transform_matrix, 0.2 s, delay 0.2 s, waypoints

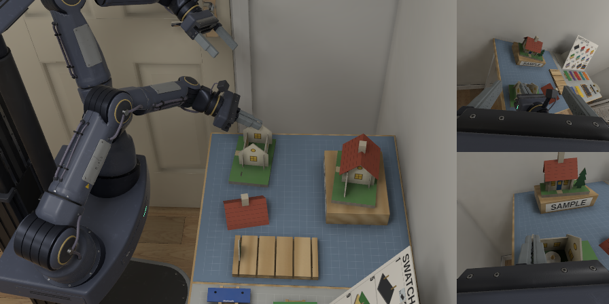R 438 349 901, 89 4 -46, 4 -100 0, 2. L 333 433 1094, 76 -43 -48, -23 -87 43, 110. Base. Camera 697 -864 2136, -19 65 -74, 97 22 -6
right matrix: 0.459 0.041 0.887 0.438 0.019 -0.999 0.037 0.349 0.888 0.000 -0.459 0.901; gripper: 0.002
left matrix: 0.606 -0.225 0.763 0.333 0.223 -0.873 -0.435 0.433 0.764 0.433 -0.479 1.094; gripper: 0.110
base: 0.000 0.000 0.000

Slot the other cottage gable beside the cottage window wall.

right matrix: 0.459 0.050 0.887 0.439 0.024 -0.999 0.044 0.349 0.888 0.001 -0.460 0.891; gripper: 0.000
left matrix: 0.606 -0.225 0.763 0.333 0.222 -0.873 -0.434 0.433 0.764 0.433 -0.479 1.094
